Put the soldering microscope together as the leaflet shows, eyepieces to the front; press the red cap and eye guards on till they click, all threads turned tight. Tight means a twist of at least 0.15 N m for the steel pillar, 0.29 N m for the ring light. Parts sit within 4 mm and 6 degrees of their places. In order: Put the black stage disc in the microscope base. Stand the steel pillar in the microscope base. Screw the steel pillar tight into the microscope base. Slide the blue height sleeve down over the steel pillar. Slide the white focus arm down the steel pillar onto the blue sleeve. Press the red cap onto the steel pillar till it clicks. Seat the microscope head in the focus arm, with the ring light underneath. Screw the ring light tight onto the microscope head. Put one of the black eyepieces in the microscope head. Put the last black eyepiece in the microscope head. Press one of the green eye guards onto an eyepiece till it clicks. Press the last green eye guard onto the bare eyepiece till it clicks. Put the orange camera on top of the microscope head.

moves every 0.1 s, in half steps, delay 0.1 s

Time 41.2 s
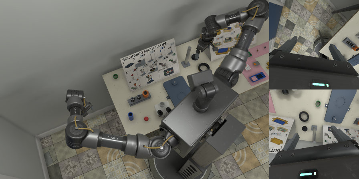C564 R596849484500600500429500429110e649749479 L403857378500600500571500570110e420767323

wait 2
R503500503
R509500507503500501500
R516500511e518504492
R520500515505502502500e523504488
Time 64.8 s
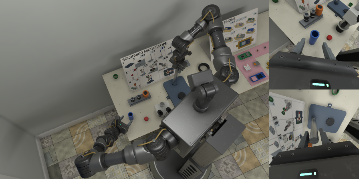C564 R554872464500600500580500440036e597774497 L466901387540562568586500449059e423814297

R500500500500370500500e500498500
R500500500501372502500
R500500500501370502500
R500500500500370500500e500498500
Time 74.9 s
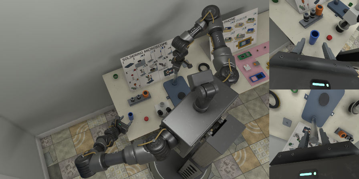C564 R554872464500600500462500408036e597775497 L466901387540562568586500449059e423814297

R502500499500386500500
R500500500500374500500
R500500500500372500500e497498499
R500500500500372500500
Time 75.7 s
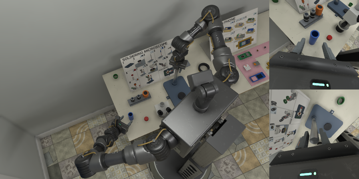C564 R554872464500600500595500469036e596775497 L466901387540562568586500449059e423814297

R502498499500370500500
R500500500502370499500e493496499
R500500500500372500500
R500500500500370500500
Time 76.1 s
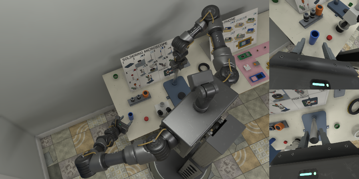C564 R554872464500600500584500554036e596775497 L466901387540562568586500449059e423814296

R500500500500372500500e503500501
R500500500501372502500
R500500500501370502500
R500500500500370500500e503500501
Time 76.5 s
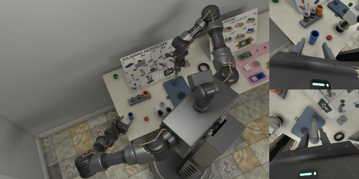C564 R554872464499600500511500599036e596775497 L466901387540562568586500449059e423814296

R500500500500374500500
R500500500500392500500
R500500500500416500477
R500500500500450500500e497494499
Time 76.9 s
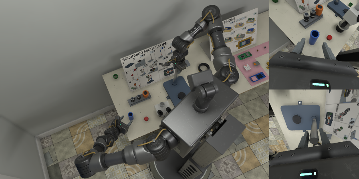C564 R554872464499600500437500578036e597775497 L466901387540562568586500449059e423814297

hold
R500500500500516500500
R500500500500548500500
R500500500500582500500
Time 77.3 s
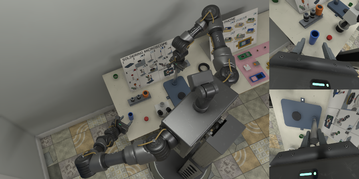C564 R554872464499600500432500573024e597775497 L466901387540562568586499449059e423814297

R500500500500604500500
R500500500500616500500e495498498
R500500500500620500500
R500500500500618500500
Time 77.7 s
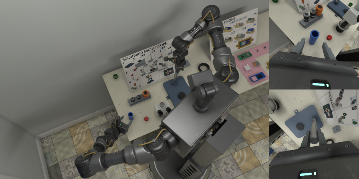C564 R554872464499600500496500600024e597775497 L466901387540562568586500449059e423814296

R502500499500618500500
R502500499500618500500e495498498
R502500499500620500500
R499500498500618500500
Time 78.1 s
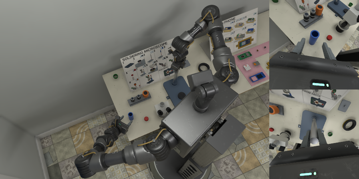C564 R554872464500600501570500571024e597775497 L466901387540562568586499449059e423814296

R499500498498618501500e503500501
R499500498498620501500
R499500498498618501500
R499500498498618501500e502500499
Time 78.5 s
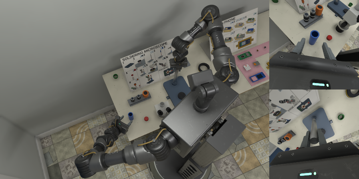C564 R554872464500600501600500498024e596775497 L466901387540562568586500449059e423814297

R499500498498618501500
R499500498498618501500
R499500498498618501500e504500500
R499500498498620501500
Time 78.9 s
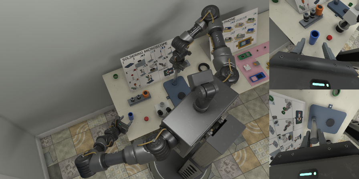C564 R555872464501600500568500427024e596775497 L466901387540562568586500449059e423814297

R499500498498620501500
R499500498499618503500
R497500499501614502500e503500501
R497500499501600502500
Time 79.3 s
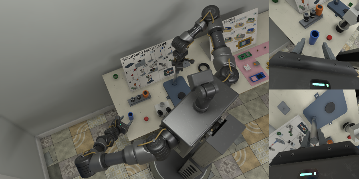C564 R555872464500600500493500400024e597776497 L466901387540562568586500449059e423814297

R498500501501576502500
R498500501501544502500
hold
hold
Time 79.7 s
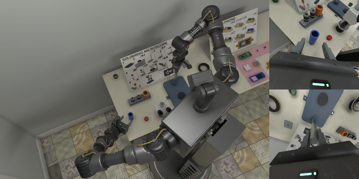C564 R555872464500600500450500413024e597776497 L466901387540562568586500449059e423814297

hold
R498500501501498502512
R498500501501492502500
R498500501501470502500
R500500500500442500500e497494499
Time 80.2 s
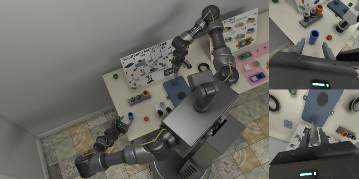C564 R554872464500600500453500412037e597776497 L466901387540562568586500449059e423814297

R502500499500410500500
R502500499500386500500
R502500499500374500500e497498499
R500500500500370500500
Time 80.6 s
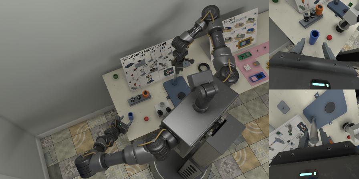C564 R554873464500600500515500401036e597775497 L466901387540562568586500449059e423814296

R500500500500372500500
R500500500500370500500
R500500500501372502500e500496500
R500500500501370502500
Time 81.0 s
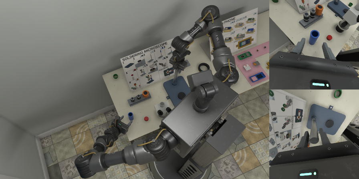C564 R554873464500600500586500449036e596776497 L466901387540562568586499449059e423814296

R500498500500372500500
R500500500500372500500
R500500500500372500500e500498500
R500500500500372500500
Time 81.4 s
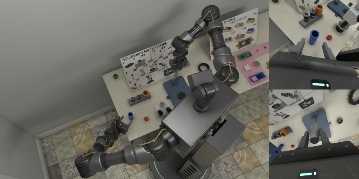C564 R554872464500600500594500535036e597775497 L466901387540562568586500449059e423814297

R500500500500370500500
R500500500501370502500e499496498
R500500500501372502500
R500498500501370502500
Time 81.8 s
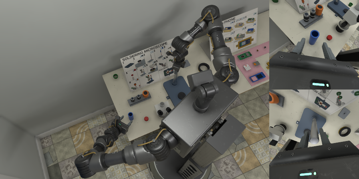C564 R554873464500600500533500594036e596775497 L466901387540562568586500449059e423814297

R500500500500370500500
R500500500500376500500
R500500500500394500500e500498500
R500500500500418500477
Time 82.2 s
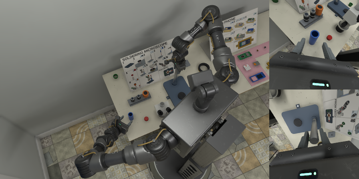C564 R554873464499600500450500586036e597776497 L466901387540562568586500449059e423814297

R500500500502448499500
hold
R500500500500516500500
R500500500500550500500
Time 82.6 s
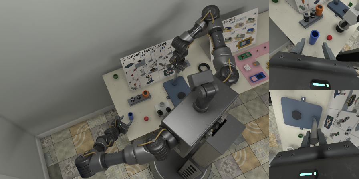C564 R554873464500600500426500568025e597775497 L466901387540562568586500449059e423814297

R500500500500582500500
R500500500500604500500e497496499
R500500500500616500500
R500500500500618500500
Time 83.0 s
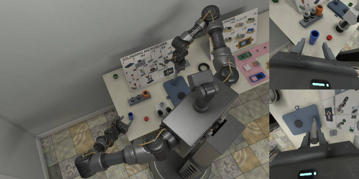C564 R554873464500600500476500597024e597775497 L466901387540562568586500449059e423814297

R500500500500618500500
R502500499500618500500e497498499
R502500499500618500500
R500500500500618500500
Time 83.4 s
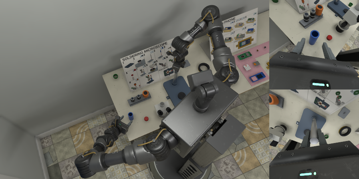C564 R554873464500600500554500584024e596776497 L466901387540562568586500449059e423814296

R500500500500618500500e497498499
R499500498500620500500
R499500498500620500500
R499500498500620500500e501500502
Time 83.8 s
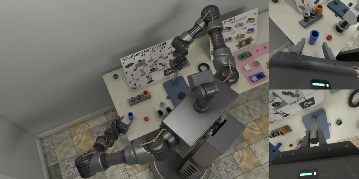C564 R554873464500600500598500519024e596775497 L466901387540562568586500449059e423814296

R499500498500620500500
R499500498500618500500
R499500498500620500500e500500500
R499500498500620500500
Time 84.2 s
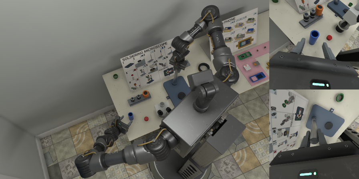C564 R554873464500600500581500442024e596776497 L466901387540562568586500449059e423814297

R499500498500620500500
R499500498500618500500e500500500
R499500498500618500500
R497500499500616500500
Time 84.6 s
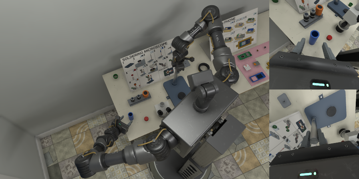C564 R555873464500600500513500401024e597776497 L466901387540562568586500449059e423814297

R497500499500598500500e500500500
R498500501500576500500
R498500501500542500500
R498500501500518500500
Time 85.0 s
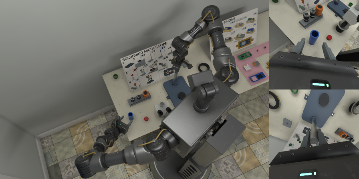C564 R555873464500600500453500412024e597776497 L466901387540562568586500449059e423814296

hold
hold
R498500501501496502511
R498500501501490502500
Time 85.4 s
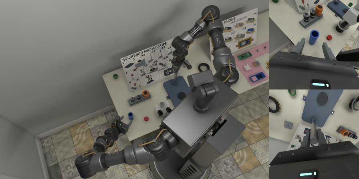C564 R555873464500600500449500414024e597776497 L466901387540562568586500449059e423814296

R498500501500468500500
R500500500500442500500e495496498
R502500499500410500500
R502500499500386500500
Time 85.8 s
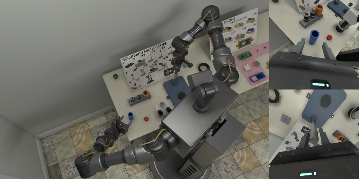C564 R554873464500600500475500403035e597776497 L466901387540562568586499449059e423814296

R502500499500376500500e500500500
R500500500500372500500
R500498500500370500500
R500500500500370500500e495498498
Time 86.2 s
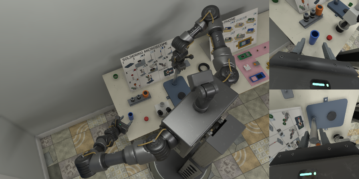C564 R554873464500600500556500417035e597776497 L466901387540562568586500449059e423814296

R500500500500372500500
R500500500501370502500
R500500500501372502500e503498501
R500500500500370500500
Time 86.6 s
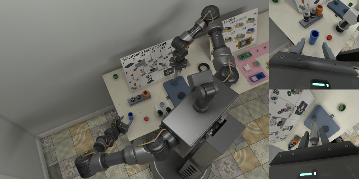C564 R554873464500600500600500491035e596776497 L466901387540562568586499449059e423814296

R500500500502372499500
R500500500500372500500
R500500500500372500500e503496501
R500500500500372500500
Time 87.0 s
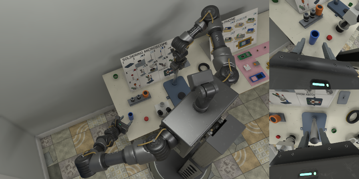C564 R554873464500600500570500571035e596776497 L466901387540562568586499449059e423814297

R500498500500370500500
R502498499500370500500
R500500500500370500500e503498501
R500500500501376502500
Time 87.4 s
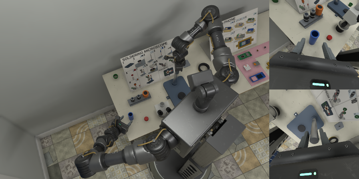C564 R554873464500600500489500599035e596776497 L466901387540562568586499449059e423814297

R500500500500394500500
R502500499500416500478
R500500500500450500500
hold
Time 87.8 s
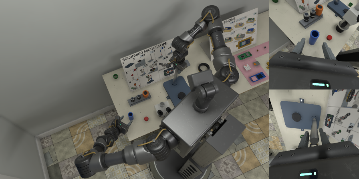C564 R554873464500600500429500571030e597776497 L466901387540562568586500449059e423814297

R500500500500516500500e497494499
R500500500500546500500
R500500500500578500500
R500500500500600500500
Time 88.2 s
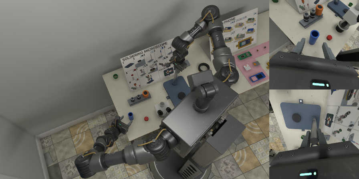C564 R554873464500600500441500581024e597775497 L466901387540562568586500449059e423814297

R500500500500614500500e495498498
R500500500500616500500
R500500500500614500500
R500500500500614500500e501496502
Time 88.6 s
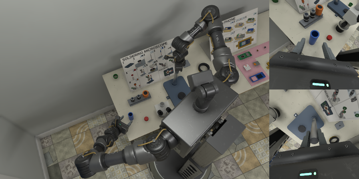C564 R554873464500600500513500599024e596775497 L466901387540562568586500449059e423814296

R500500500500614500500
R500500500500614500500
R500500500500614500500
R499500498500614500500e501496502
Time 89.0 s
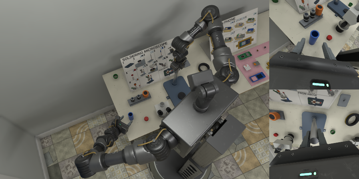C564 R554873464500600500579500561024e596775497 L466901387540562568586500449059e423814297

R499500498500616500500
R499500498500614500500
R499500498500614500500
R499500498500616500500e500500500
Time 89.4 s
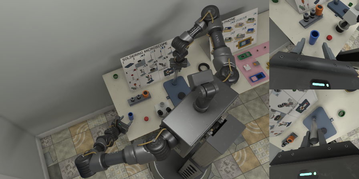C564 R554873464500600500599500488024e596776497 L466901387540562568586500449059e423814297

R499500498500616500500
R499500498500612500500
R499500498500594500500e500500500
R499500498500576500500
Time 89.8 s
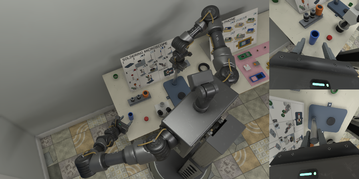C564 R554873464500600500562500422024e596776497 L466901387540562568586500449059e423814297

R499500498500560500500
R499500498500550500500
R499500498500546500500
R499500498500546500500e501494502
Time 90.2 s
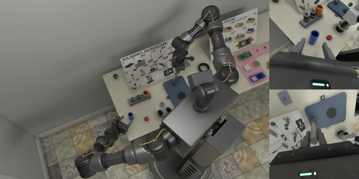C564 R555873464500600500527500404024e596776497 L466901387540562568586500449059e423814296

R497500499500546500500
R497500499500546500500
R499500498500546500500
R498500501500546500500
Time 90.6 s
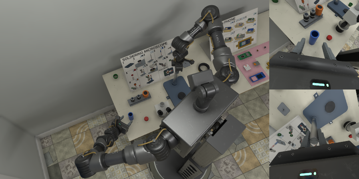C564 R554873464500600500496500400024e596776497 L466901387540562568586500449059e423814297

R498500501500546500500
R500500500501548502500
R500500500500550500500
R502500499498546501500e502494499
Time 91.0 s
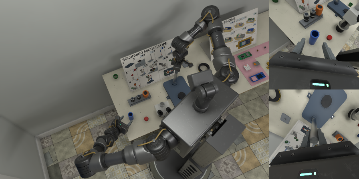C564 R554873464500600500466500406025e597776497 L466901387540562568586499449059e423814297

R500500500498530501500
R499500498500514500500
hold
hold
